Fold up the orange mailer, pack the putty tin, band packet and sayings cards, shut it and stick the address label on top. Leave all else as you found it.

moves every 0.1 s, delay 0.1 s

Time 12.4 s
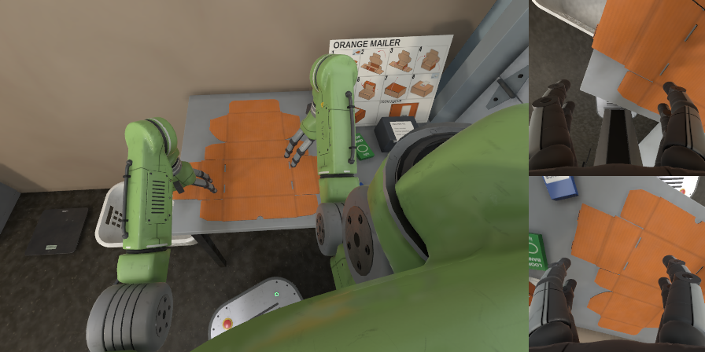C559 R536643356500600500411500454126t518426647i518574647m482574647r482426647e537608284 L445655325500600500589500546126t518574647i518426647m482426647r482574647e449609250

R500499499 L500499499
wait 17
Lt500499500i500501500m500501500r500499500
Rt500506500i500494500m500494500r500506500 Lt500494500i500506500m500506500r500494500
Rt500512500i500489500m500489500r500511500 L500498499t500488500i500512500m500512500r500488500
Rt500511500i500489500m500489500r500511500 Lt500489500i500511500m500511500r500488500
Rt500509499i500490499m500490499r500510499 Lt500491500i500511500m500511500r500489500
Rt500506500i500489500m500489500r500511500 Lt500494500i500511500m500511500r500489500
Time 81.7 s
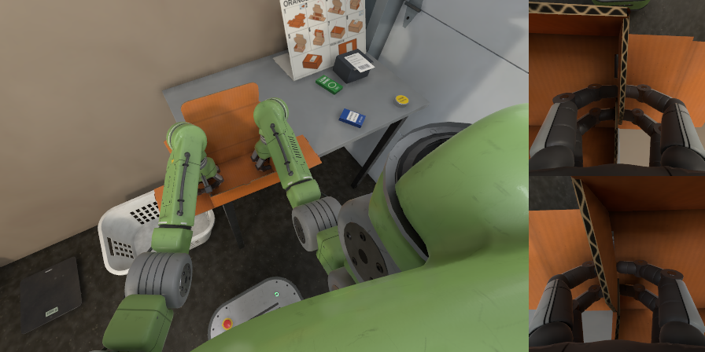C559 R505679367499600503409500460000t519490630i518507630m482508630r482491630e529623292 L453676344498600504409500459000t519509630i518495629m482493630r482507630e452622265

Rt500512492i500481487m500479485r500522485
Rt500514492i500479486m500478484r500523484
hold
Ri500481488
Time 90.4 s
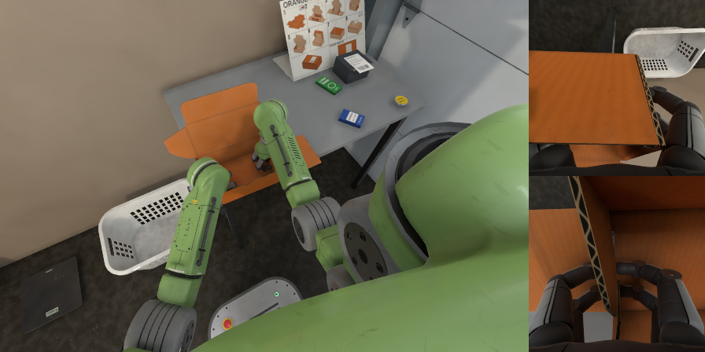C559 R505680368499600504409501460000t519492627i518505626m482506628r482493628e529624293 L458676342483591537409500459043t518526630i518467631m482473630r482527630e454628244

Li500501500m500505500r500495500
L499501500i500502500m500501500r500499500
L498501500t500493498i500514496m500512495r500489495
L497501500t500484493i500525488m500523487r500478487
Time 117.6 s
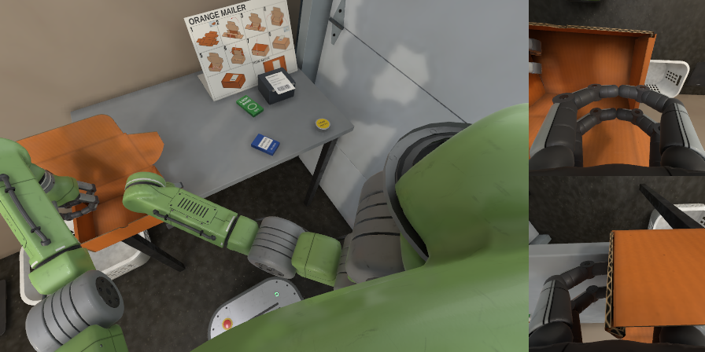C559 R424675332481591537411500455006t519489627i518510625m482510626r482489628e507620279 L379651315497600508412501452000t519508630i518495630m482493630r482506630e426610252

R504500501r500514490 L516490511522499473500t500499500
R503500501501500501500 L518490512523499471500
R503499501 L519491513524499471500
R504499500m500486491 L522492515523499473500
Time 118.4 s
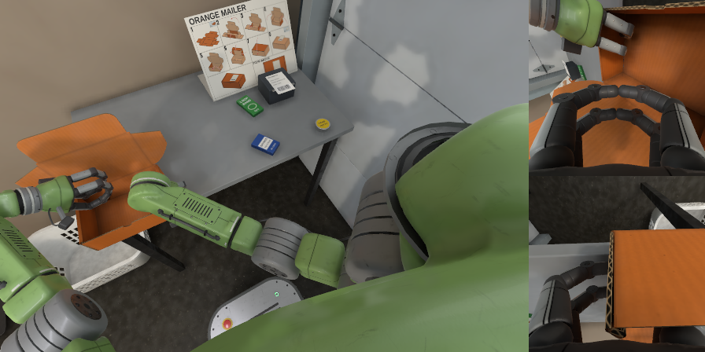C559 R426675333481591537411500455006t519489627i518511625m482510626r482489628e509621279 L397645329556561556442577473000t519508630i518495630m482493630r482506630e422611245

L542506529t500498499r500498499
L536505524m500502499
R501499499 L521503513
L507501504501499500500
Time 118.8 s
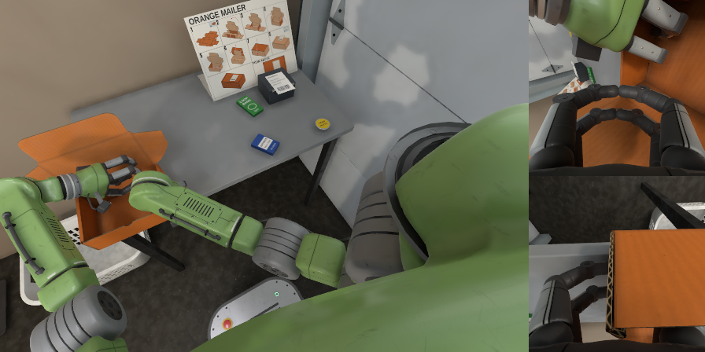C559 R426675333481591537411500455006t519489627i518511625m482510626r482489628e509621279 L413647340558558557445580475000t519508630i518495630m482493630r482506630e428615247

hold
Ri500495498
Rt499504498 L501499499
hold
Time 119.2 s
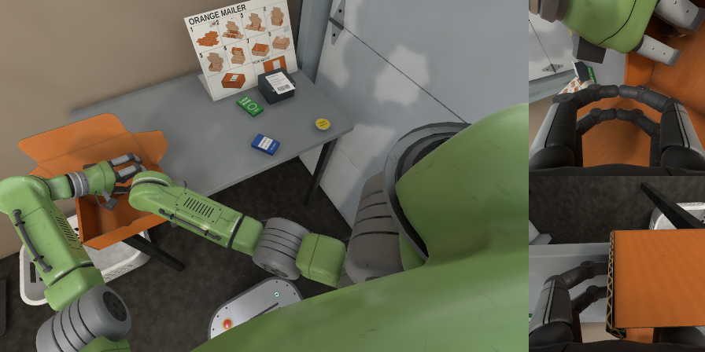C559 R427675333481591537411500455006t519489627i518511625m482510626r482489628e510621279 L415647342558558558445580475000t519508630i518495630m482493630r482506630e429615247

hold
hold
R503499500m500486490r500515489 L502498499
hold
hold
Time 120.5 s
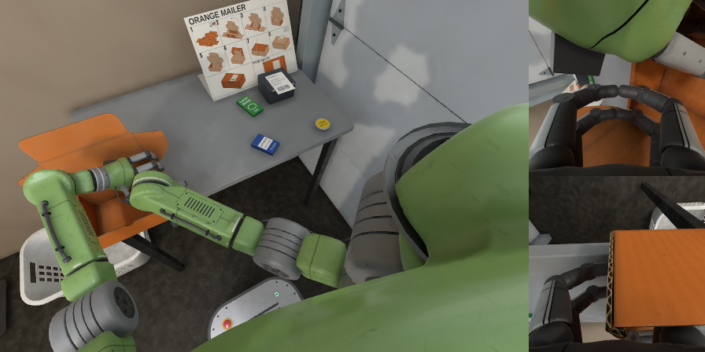C559 R427675333481591537411500455006t518489627i518511625m482510626r482489628e510621279 L422654347558558557444579476000t519508630i518495630m482493630r482506630e430617249

R501499499t500503498 L500512499t500499500
R500499499t500505497i500493497m500483488r500517487 L501513499t500497499i500507496m500506496r500494496
R500501499t501507495i500490494m500481485r500520484 L502515499t500492495i500518488m500517488r500483488
R500502499501500500500t501509494i500487493m500479483r500522482 L503518499t500487490i500527478m500525478r500475478
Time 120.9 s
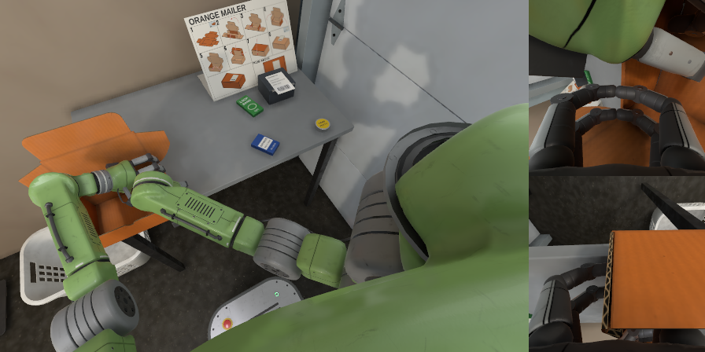C559 R427675334481591537411500455006t518489627i518511625m482510626r482488627e510621279 L421657348558558557444580476000t519504627i518492629m482495629r482505629e430619250

R500504499 L503521499t500489491i500526480m500523480r500478481
Rt499508495 L503520498t500493495i500522486m500517486r500483486
L503519498t500498499i500517493m500512491r500488491
Lt500494495i500524487m500519483r500481484
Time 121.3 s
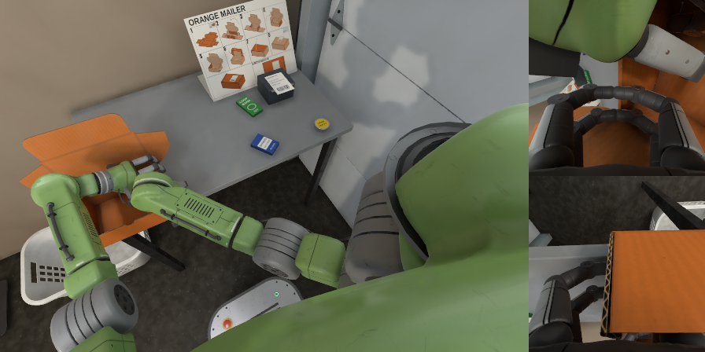C559 R426676334481590538411500455006t518489626i518511625m482510626r482488627e509621280 L420658349558558557445580476000t519501625i518490626m482495629r482505628e429619251

Ri500488493 Lt500492493i500528483m500522479r500478479
Rt501509495 Li500528483m500521479r500479479
Rm500479482 L504514498t499493494i500527484r500479480
L504506498m500520480r500480481
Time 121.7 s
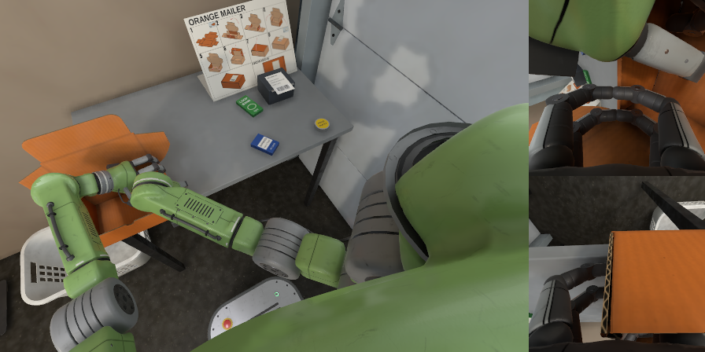C559 R427676334481591538410500455006t519489627i518511625m482510626r482488627e509621280 L420658349558558557445580475000t519501624i518490625m482495627r482505627e429619251

L504499498t500494494i500525485m500519482r500482483
L503492499t500493493i500525484m500519481r500481482
L501485498t500494494i500520487m500516486r500485486
Ri500488494 L498478497t500509504i500492504m500490504r500510504
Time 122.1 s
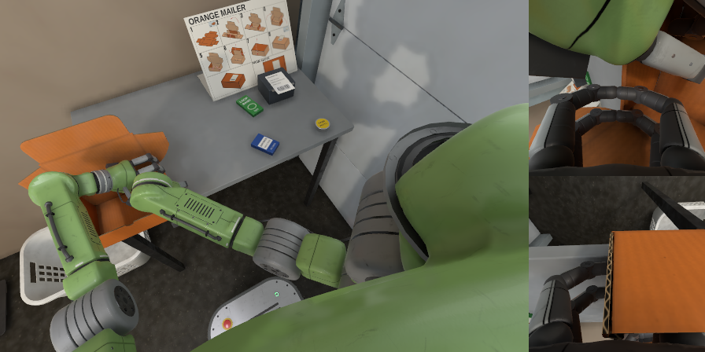C559 R427675333481591538411500455006t519489627i518511625m482510626r482488627e509621279 L422654347558559556444579475000t518506626i518495627m482494626r482505626e430618249

R504502501 L489477490t500506505i500495505m500493505r500508505
R509500507 L476480480t500506504i500494504m500492504r500508505
R514499513501501500500m500478482 L466484473t500501502i500498502m500496502
R517498518t500507496i500489494m500479483r500521484 L463486471t500499500i500501500m500499500
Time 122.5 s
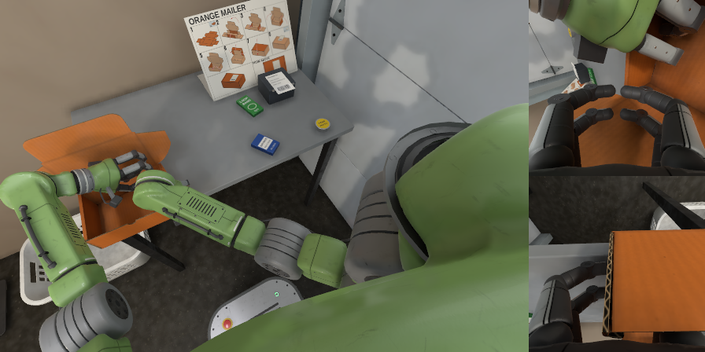C559 R430675336481591538411500455005t519489627i518511625m482510626r482488627e511622279 L413647340558558557444579476006t518512630i518490631m482487630r482513630e428615247

R518498520t500503498i500494498m500484487r500516489 L462486470t500498500i500502500r500499500
R520498523t499503499i500496499m500485489r500515490 L462486470t500497500i500503500m500497500r500503500
R522499525m500485488 L469488475i500503500
R522499526i500496498 L484494486t500498500i500503500m500498500r500502500
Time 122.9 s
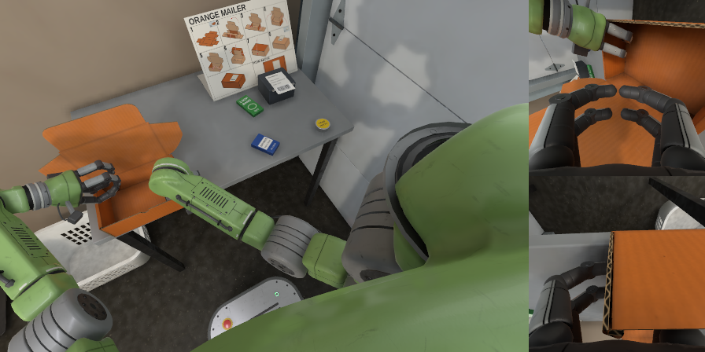C559 R438675345481590538410500456006t518489627i518511626m482510626r482489627e515622281 L398641329558558557445580476001t518509630i518492631m482485630r482515631e421611245

R523499526 Lt500498500m500498500r500502500
R523499526 Lt500497500
R522499525 L502499500r500501500
R520500522501499500500 Lt500500499i500504498m500503499r500497499
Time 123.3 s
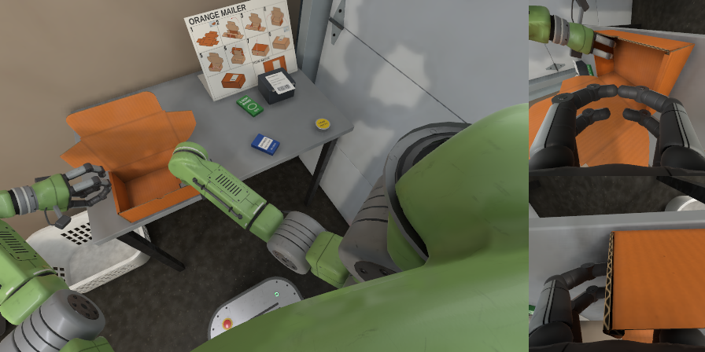C559 R447675356481591538410500456006t518489627i518511626m482510626r482489627e518623283 L396641328558558557444580476000t518507631i518493631m482483630r482517631e420610245

R517500520
R514500516 Lt500500499
R511500512 Lt500498499m500502499r500498499
hold
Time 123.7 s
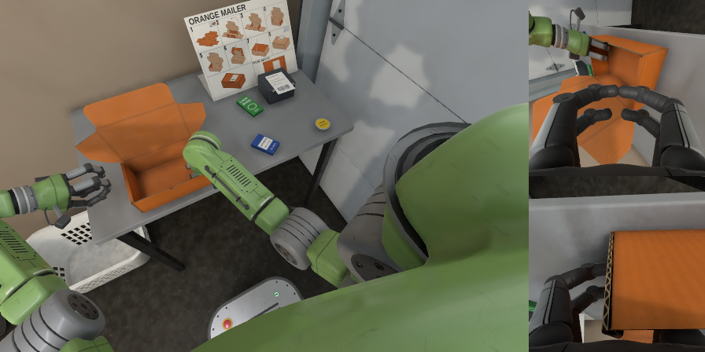C559 R452675362481590538411501455006t518489627i518511626m482510626r482489627e519623285 L396641328558558557444580476000t518508630i518495630m482486630r482514630e420610245

hold
hold
Li500503498
Lr500499500
Rm500484487
R500500499 Lt500499499
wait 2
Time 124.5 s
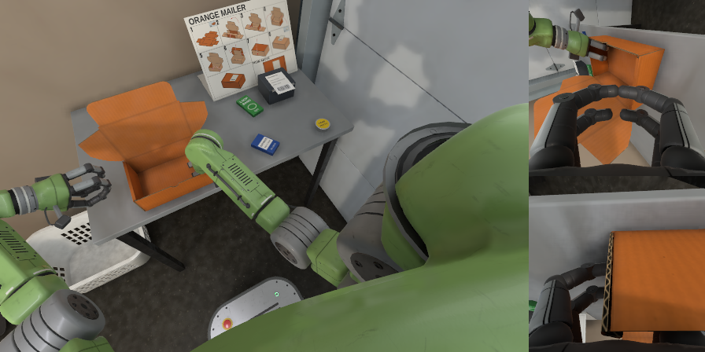C559 R453675363481590538411501455006t518489627i518511625m482510626r482489627e519623285 L396641328558558557444580476000t518508630i518495630m482487629r482512629e420610245

hold
B503499500
B511495500
B524488501
B536482502
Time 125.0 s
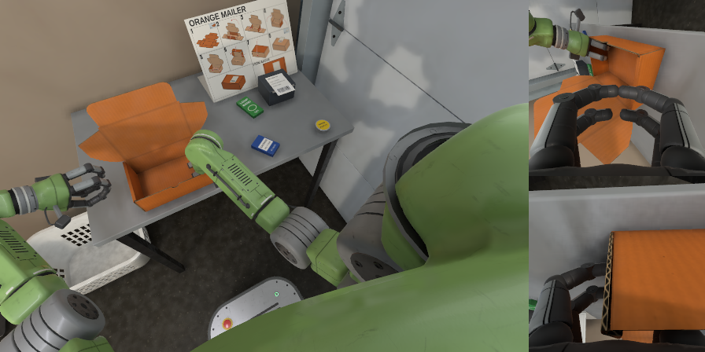C559 R452675365481590539411501455006t518489627i518511626m482510626r482489627e519623288 L396640329558558557445580476000t518508630i518495630m482487629r482512629e420611248

B544479502
Ri499496498 B546478501
R500501501i499496498 B544478501
Rt501504498i499495498m499483486r499516489 B537482501
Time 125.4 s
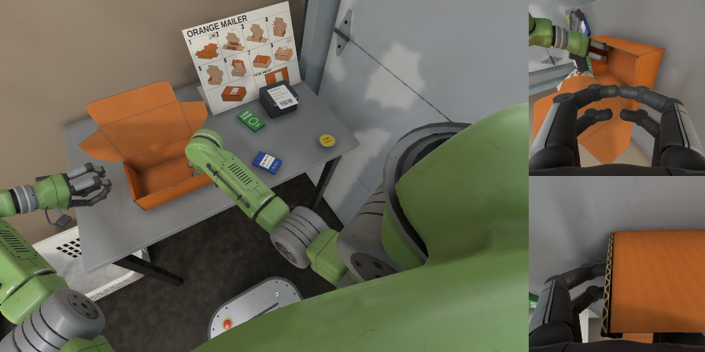C560 R452675363481590538411500455006t518489627i518511625m482510626r482489627e519623284 L396641328559558556444579475000t518508630i518495630m482487629r482512629e420610243

Rt501505497i499492496m499481484r499518487 Li500502498 B527487501
Rt500508495i499488493m499478480r499521484 B513494501
Ri499488493 Li500502499
Ri499488494
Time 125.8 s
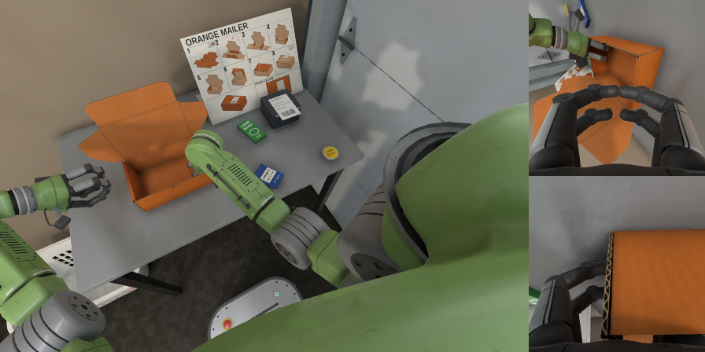C560 R453675362481590538411501455005t518489627i518510625m482510626r482489627e520623283 L397641327558558556444579476000t518508630i518495630m482487629r482512629e421610243

hold
Ri499489494m499479481r499521485
Rt501504497i499494497m499483485r499516489
Rt501503499i499496499m499484487r499514491
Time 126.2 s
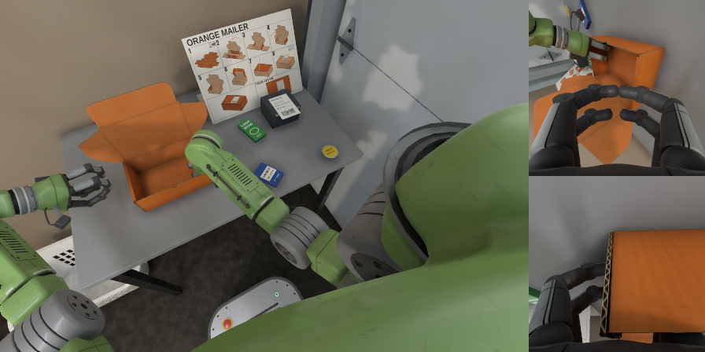C559 R452675364481590539411501455005t518489627i518510626m482510626r482489627e519623286 L396641328559558557445580476000t518508630i518495630m482487629r482512629e420610245

Ri499496499m499484487r499514491
Rt500505498i499493497m499482485r499517488
Rt500506497i499492496m499481484r499518488
Ri499492496m499481484
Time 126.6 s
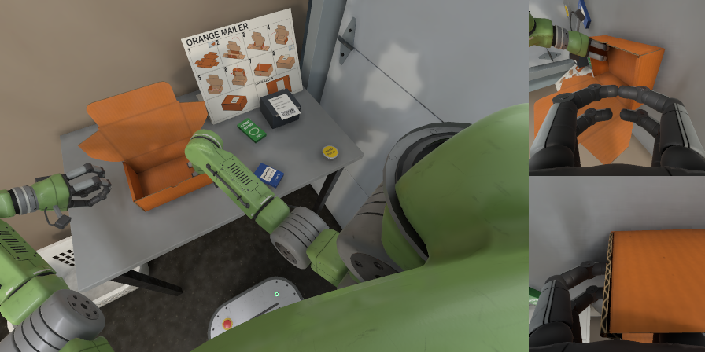C559 R453675363481590539411501455005t519489627i518510626m482510626r482488627e519623285 L396641328558558557444580476000t518508630i518495630m482487629r482512629e420610245

R501499500500500500500t500503498i500495498m500487491r500512493 L500501501502504503500t501500500i500502499
Rt500501500i500499500m500497499r500502499 L499506503508514509500t500504501i500495500m500498501r500503501
R501498500t500499500i500501500m500501500r500499500 L498511505514523515500t500511502i500487500m500494501r500507501
Rt500498500i500502500 L498513506516527518500t500512500i500484500m500492501r500508501
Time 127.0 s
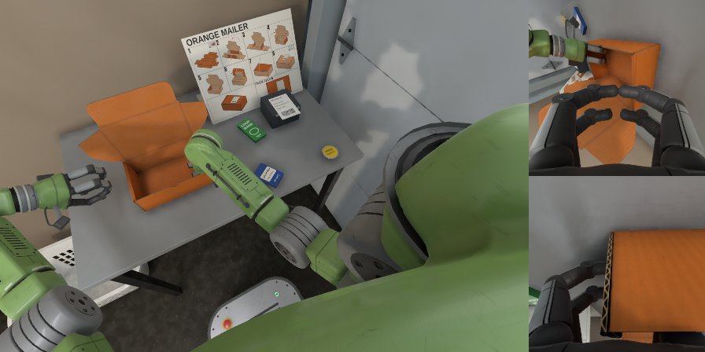C559 R453675363482591538411501455007t519488628i518511626m482511627r482488627e519623285 L396643329562559552433574495006t518513631i518491630m482485630r482515630e417611248

R500496499t500498500i500502500m500502500r500498500 L498512505516528519500t500509500i500488501m500494501
R501491499t500497500i500503500m500503500r500498500 L498511505516528519500
R501485499t500497500i500503500m500504500r500496500 L499512505517527518500t500501500i500498500
R501479500t500496500 L499512505516527518500
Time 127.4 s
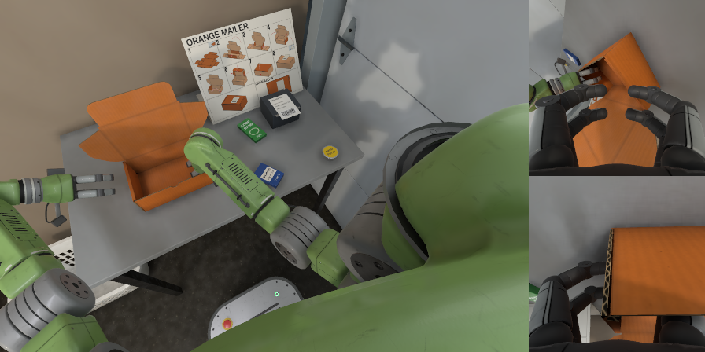C559 R453672363481590539411501455013t519485628i518514626m482514627r482485627e519622285 L395649331565564541424551540026t518521631i518479631m482479630r482520630e412611254

R501475500t500496501i500503502m500504502r500497501 L498512505516527519500
R501470500t500497502i500504503m500504503r500497502 L498511506516527519500
R501469500499500498500i500504503m500504503r500497502 L499512505516527519500
R499470501497501493500t499499502i500503503r500498502 L499512505517527519500
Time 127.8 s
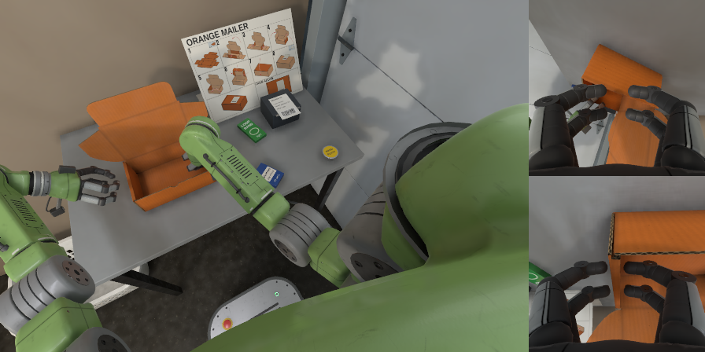C559 R453661363482591538411501455021t519481629i518518629m482518629r482482629e518618286 L393655333562572532438519576026t518521631i518479630m482479630r482521630e411612259

R497475503495503485500i500502502m500502501 L499510504514523516500
R495483506492504476500m500501501r500499501 L499505502508513509500
R494490507490505471500 L500501501
R494493506490505471500
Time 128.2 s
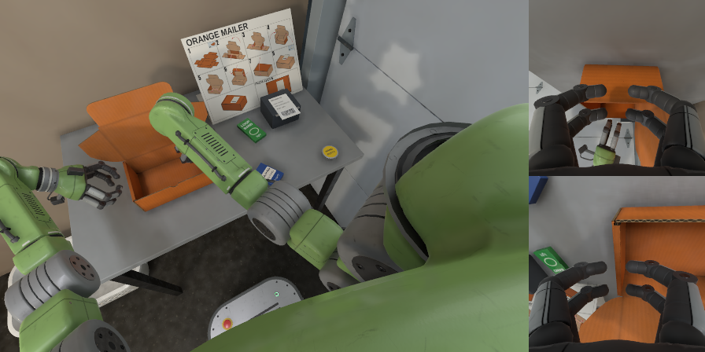C559 R452654365511595529412523458023t518480631i518519630m482520630r482480630e502605297 L393658335557577529455500589026t518521631i518479630m482479630r482521630e411614261

R495495505492504474500 L501499499
R498495503495502482500e465476522 Le499499501
R500496500498501492500e483492511
Re495500504
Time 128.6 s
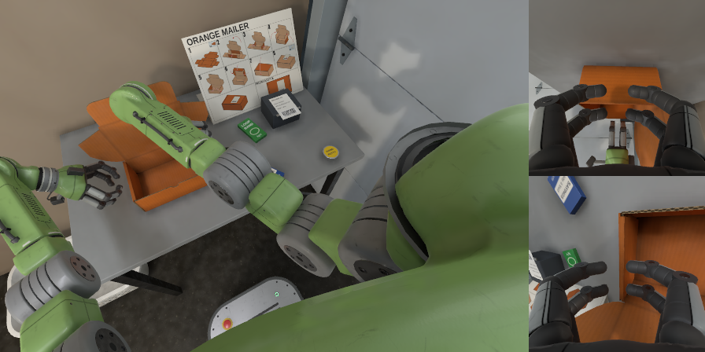C560 R451652366538591520420542458023t518480631i518520631m482520630r482480630e490594305 L393658334557577529455500589026t518521631i518479630m482479630r482521630e412614261

hold
hold
hold
hold
